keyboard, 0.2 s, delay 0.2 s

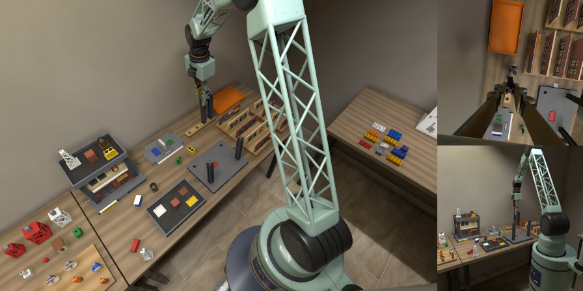R -79 760 861, 0 100 0, 70 0 -71, 21. Base. Camera 930, 1 80 60, 100 -1 0

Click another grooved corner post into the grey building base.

> r9 x21
